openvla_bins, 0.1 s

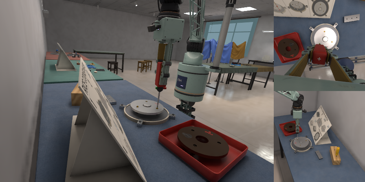R 110 -59 678, -8 95 30, -23 -31 92, 41. Camera 336, 8 -95 -30

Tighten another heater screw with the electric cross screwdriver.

128 128 128 128 128 128 42
